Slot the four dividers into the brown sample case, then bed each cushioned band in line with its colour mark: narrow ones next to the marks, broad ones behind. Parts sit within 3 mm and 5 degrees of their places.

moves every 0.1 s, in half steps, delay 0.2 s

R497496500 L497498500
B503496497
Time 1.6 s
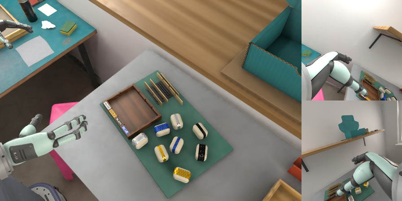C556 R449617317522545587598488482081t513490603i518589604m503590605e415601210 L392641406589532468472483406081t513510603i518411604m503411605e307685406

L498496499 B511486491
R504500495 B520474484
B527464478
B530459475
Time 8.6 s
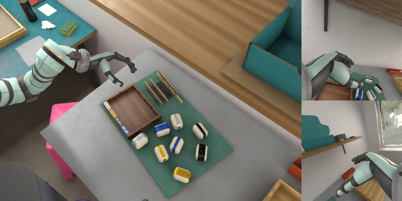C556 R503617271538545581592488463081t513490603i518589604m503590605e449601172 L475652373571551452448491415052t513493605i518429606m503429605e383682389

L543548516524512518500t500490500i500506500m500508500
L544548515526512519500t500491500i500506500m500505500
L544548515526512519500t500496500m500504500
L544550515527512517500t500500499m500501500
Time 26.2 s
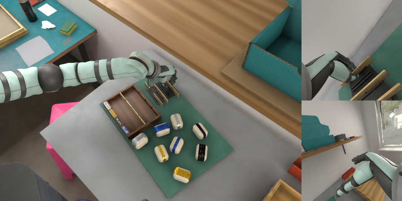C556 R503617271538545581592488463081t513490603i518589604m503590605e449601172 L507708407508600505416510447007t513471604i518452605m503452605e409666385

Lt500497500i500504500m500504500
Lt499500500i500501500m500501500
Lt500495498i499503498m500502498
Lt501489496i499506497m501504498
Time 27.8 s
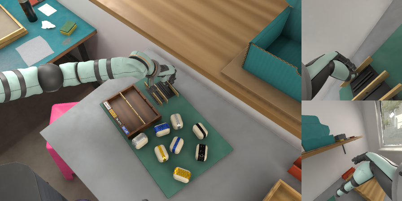C556 R503617271538545581592488463081t513490603i518589604m503590605e449601172 L507707407508600505416510447000t513468604i518457605m503457605e409666386

L494448495500506500500
L487460488500514500500e487490518
L480476480500522500500
L475488477500530500500
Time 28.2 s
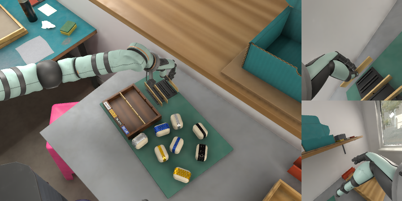C556 R503617271538545581592488463081t513490603i518589604m503590605e449601172 L507697406508600505414509449000t513468604i518457605m503457605e409664388

L473494473498534499500
L473498470498536499500
L471498469500536500500
L471498469499536502500
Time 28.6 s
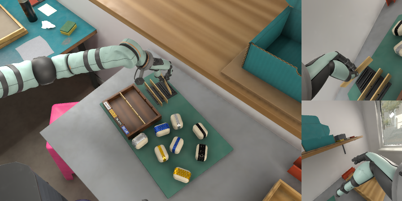C556 R503617271538545581592488463081t513490603i518589604m503590605e449601172 L503694402509600504407509466000t513468604i518457605m503457605e403665392

L473498470499536502500
L473498470500536500500
L473498470498536499500
L471498469497536500500
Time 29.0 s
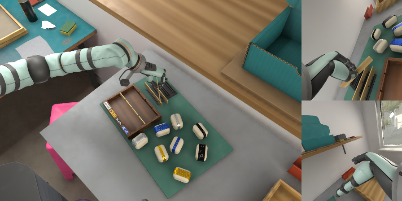C556 R503617271538545581592488463081t513490603i518589604m503590605e449601172 L496694394509600501401509495000t513468604i518457605m503457605e397666395

L471498469499536502500
L473498470500536500500
L473498470500536500500
L473498470499536502500
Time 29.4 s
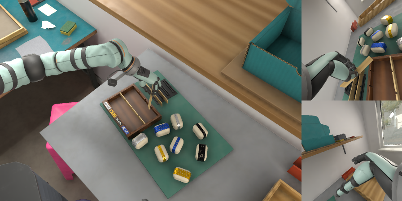C556 R503617271538545581592488463081t513490603i518589604m503590605e449601172 L491694388509600498402509519000t513468604i518457605m503457605e393667397

L473498470499536502500
L473498470499536502500
L473500470500534500500
L476502472500534500500
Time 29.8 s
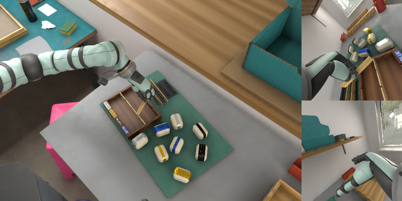C556 R503617271538545581592488463081t513490603i518589604m503590605e449601172 L485695380508600496413509548000t513468604i518457605m503457605e391667398

L478504476499536502500
L483510483499534502500
L490516487500530500500
L493516492500522500500
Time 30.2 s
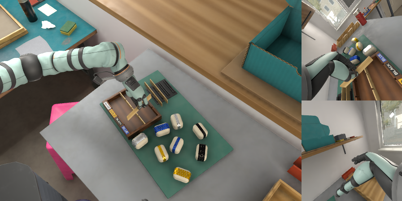C556 R503617271538545581592488463081t513490603i518589604m503590605e449601172 L480695375507600494427509567000t513468604i518457605m503457605e391667398

L495512496500514500500
L497508500500506500500
L497504500
hold
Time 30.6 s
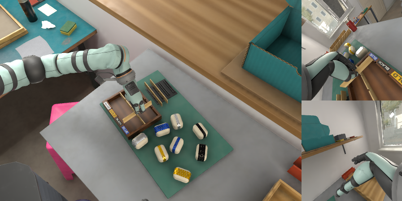C556 R503617271538545581592488463081t513490603i518589604m503590605e449601172 L478699373505600493442509581000t513468604i518457605m503457605e393668397

hold
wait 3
L498496499502502501500
L500498497503502502500
L501500498505502504500
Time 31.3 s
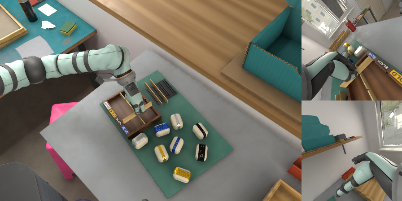C556 R503617271538545581592488463081t513490603i518589604m503590605e449601172 L478700373505600493443509582000t513468604i518457605m503457605e393668396

L501500498505502506500
L500502497504502505500
L498504499
L498502499
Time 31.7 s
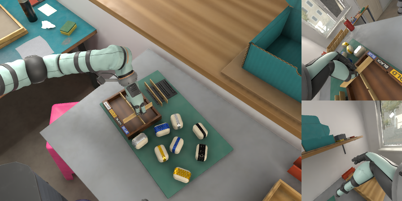C556 R503617271538545581592488463081t513490603i518589604m503590605e449601172 L478701372502600496444504583000t513468604i518457605m503457605e395667396

L498500499
L497500500
hold
hold
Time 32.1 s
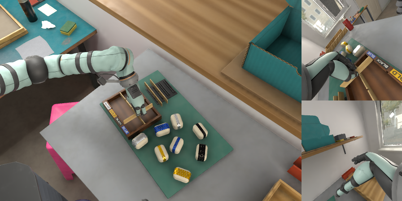C556 R503617271538545581592488463081t513490603i518589604m503590605e449601172 L479702372501600497445503583000t513468604i518457605m503457605e396667396

hold
hold
L498496499503500500500
hold
L496500499
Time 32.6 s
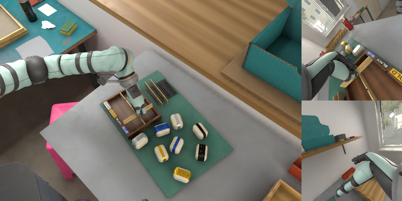C556 R503617271538545581592488463081t513490603i518589604m503590605e449601172 L479702372501600497445503583000t513468604i518457605m503457605e395667396

L496502499
L497504500
L497506500
L498506499
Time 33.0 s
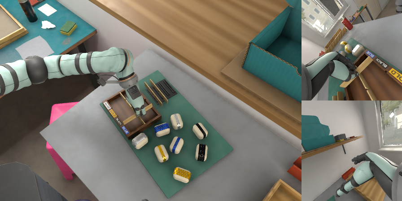C556 R503617271538545581592488463081t513490603i518589604m503590605e449601172 L478703372501600498445502583000t513468604i518457605m503457605e395667396

L498504499t501487495m500504499
L497502500
hold
hold
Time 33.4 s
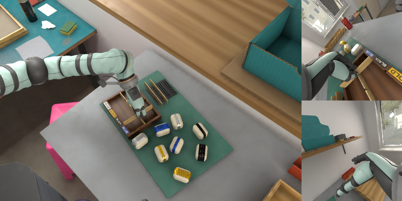C556 R503617271538545581592488463081t513490603i518589604m503590605e449601172 L478704372501600498445502583000t513467604i518457605m503457605e395668395

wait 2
Lt501493498i499504498m500502499
Lt501500500i500501500m500501500
Lt500501500i500499500m500499500
Lt500502500i500498500m500498500
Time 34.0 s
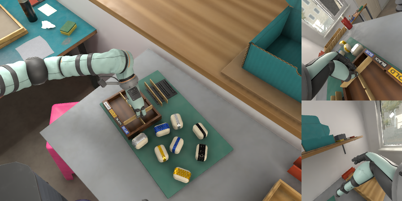C556 R503617271538545581592488463081t513490603i518589604m503590605e449601172 L478704372501600498445502583000t513468604i518457605m503457606e395668395

Lt500502500i500498500m500497500
Li500498500
hold
Lt500501500
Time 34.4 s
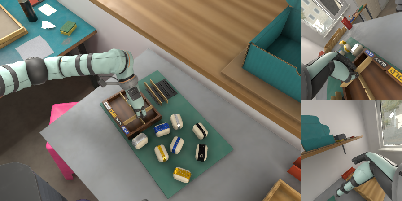C556 R503617271538545581592488463081t513490603i518589604m503590605e449601172 L478705372501600498445502583003t513470604i518455605m503454606e395668395

hold
L499494502
L497488500502500501500t500501500
L498482499i500498500m500497500
L498480499503500502500t500497500i500505500m501505499
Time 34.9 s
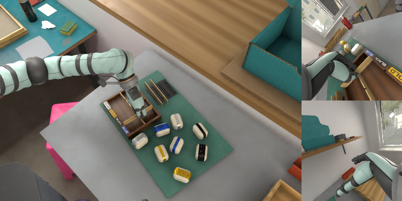C556 R503617271538545581592488463081t513490603i518589604m503590605e449601172 L478704372501600498445502583005t513471604i518454605m503453606e395668395

L497482500508498503500i500504500
L497488500511498506500i500505500
L498494503512498507500t499497501
L498496503512498507500t499497501
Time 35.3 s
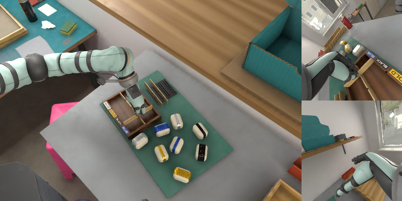C556 R503617271538545581592488463081t513490603i518589604m503590605e449601172 L478701372498600502444497583000t513469604i518457606m504457605e396666396

L497502500510498507500t500496500
L498506499t500497499i499502499
L497512500502500501500t501494497i499505498m500502499
L497516500t501495498
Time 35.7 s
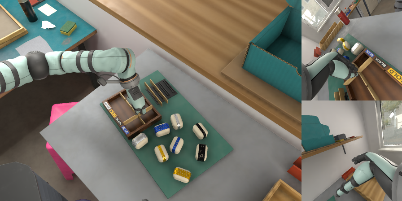C556 R503617271538545581592488463081t513490603i518589604m503590605e449601172 L478701373493599510443488581000t513466605i518457606m504458605e398663397

L497516500t501496499i500505498m500502500
L497514500
L497512500
L496510502
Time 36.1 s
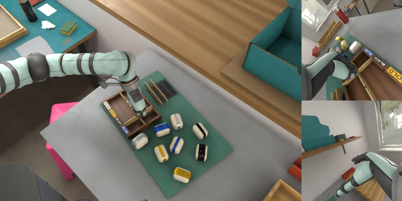C556 R503617271538545581592488463081t513490603i518589604m503590605e449601172 L478704373493599511443487581000t512466604i518459605m504460604e398664396

Lt501494498i499505498
Lt501490496i498508497m500502499
Lt501488496
Li499508497
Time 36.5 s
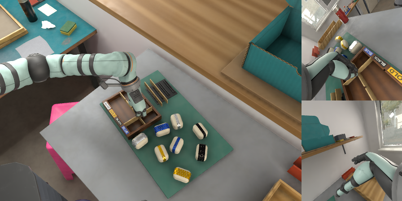C556 R503617270538545581592488463081t513490603i518589604m503590605e449601172 L478705373493599511443487581000t513466605i518459605m504460605e398665395

Lt502489496
Lt502490496
hold
Li499507497
L496508502t501490496
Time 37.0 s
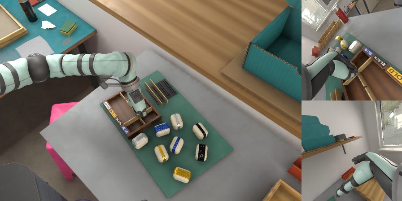C556 R503617271538545581592488463081t513490603i518589604m503590605e449601172 L478705373493599511443487581000t513466604i519460605m504461605e398665395

Lt500491496
Li498506497
hold
L496504502t500491496i499505497
L496496502t500496498i500500499m500497500
L496482505t500504500i501491502m500491501
L498462503t500508501i501488502m500489501
L499452502500496497500i500487502
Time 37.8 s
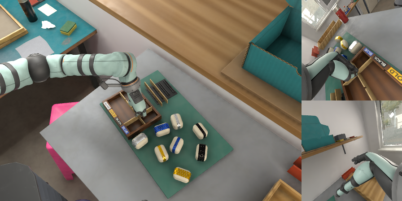C556 R503617271538545581592488463081t513490603i518589604m503590605e449601172 L478705372493599511443487581000t512466603i519461604m504461604e398665396

L501460506500486497500i500490500
L503474510500478497500t500501500
L505488516499472494500i499496499
L507498520499466494500i499499499
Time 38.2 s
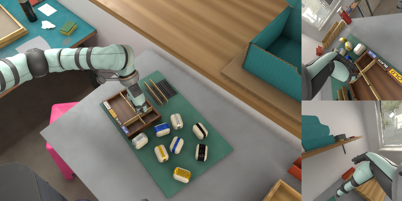C556 R503616271538545581592488463081t513490603i518589604m503590605e449601172 L478697374493599510439488578010t512473604i519451607m504450605e398661398

L507502520499464494500t501499500e486516499
L507502520499464494500
L507504518498464493500i500501500
L509502519498464493500
